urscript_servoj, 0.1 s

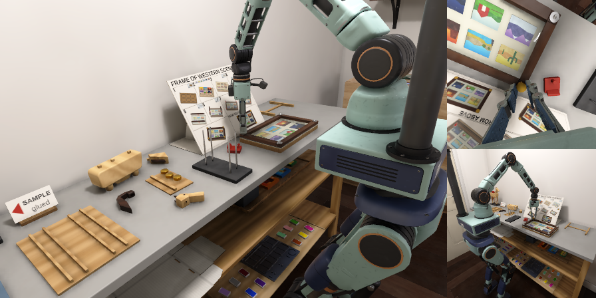R joints 4 44 -13 98 15 39 116, 534 -115 65, 0 1 -100, -64 77 0, 24. Torso joints 383. Base. Camera -167 747 477, 63 -66 -41, -74 -66 -6
servoj([0.0641, 0.7680, -0.2216, 1.7119, 0.2548, 0.6890, 2.0253])
rq_move(211)
set_torso([0.383])
set_base([0.000, 0.000, 0.0000])

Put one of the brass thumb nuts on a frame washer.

servoj([-0.0087, 0.7857, -0.3179, 1.7071, 0.3502, 0.7086, 2.3149])
rq_move(192)
